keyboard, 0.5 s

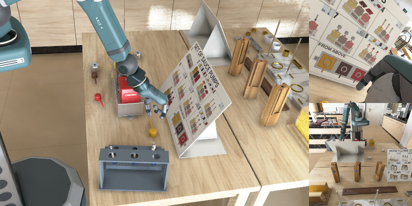R 59 794 886, 0 100 0, 97 0 -26, 16, tips 15 25 125, 15 69 126, 7 44 74. Base. Camera 1723, 4 64 77, 100 -7 0

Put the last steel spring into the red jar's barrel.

> a2 f40 s69 e6
